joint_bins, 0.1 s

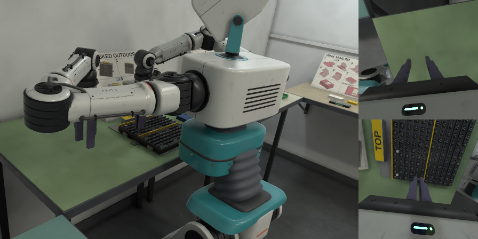R joints 110 -7 -108 88 -69 72 -10, 370 100 64, 0 0 -100, -99 -14 0, 8. L joints 82 90 -74 133 96 -96 -38, 300 360 90, 0 0 -100, 99 14 0, 50. Torso joints 287. Base. Camera -501 755 551, 66 -65 -38, -66 -74 13

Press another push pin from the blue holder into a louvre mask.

128 128 128 128 128 128 128 0 128 128 128 128 128 128 128 99 128 128 128 128
